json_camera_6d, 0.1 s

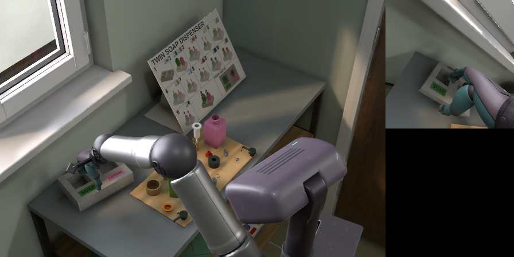R -310 154 1706, 2 75 67, -63 -51 58, 67, tips 15 6 124, 24 88 125, 7 88 125, -10 40 66, -21 39 60. Base. Camera 1354, -1 -74 -67
{"arm": {"position": [-0.310, 0.154, 1.706], "rotation": [-0.776, 0.429, -0.462, -0.630, -0.510, 0.585], "gripper": 0.067, "thumb": [0.015, 0.006, 0.124], "index": [0.024, 0.088, 0.125], "middle": [0.007, 0.088, 0.125], "ring": [-0.010, 0.040, 0.066], "little": [-0.021, 0.039, 0.060]}, "base": [0.000, 0.000, 0.000]}

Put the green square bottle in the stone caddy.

{"arm": {"position": [-0.321, 0.171, 1.723], "rotation": [-0.781, 0.423, -0.460, -0.625, -0.520, 0.583], "gripper": 0.068, "thumb": [0.015, 0.005, 0.124], "index": [0.024, 0.088, 0.125], "middle": [0.007, 0.088, 0.125], "ring": [-0.010, 0.040, 0.067], "little": [-0.020, 0.039, 0.060]}, "base": [0.000, 0.000, 0.000]}
